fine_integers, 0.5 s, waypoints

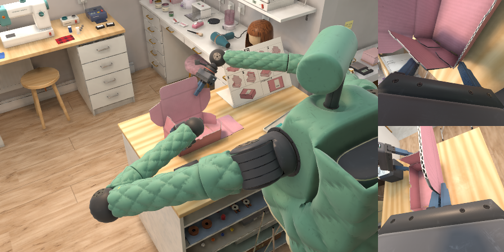R 868 13 195, -11 71 -70, 99 4 -12, 3. L 697 210 95, 63 10 -77, -76 -13 -64, 89. Base. Camera -519 751 1251, 70 -35 -63, -48 -88 -4
86773,1328,19456,-17291,-17026,-5950,254,69676,21029,9460,-19424,16465,-5994,8929,0,0,0

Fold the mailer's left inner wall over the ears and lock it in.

83533,1172,19428,-17069,-18135,-7204,0,69816,20986,9458,-19371,16495,-6030,8893,10,8,1
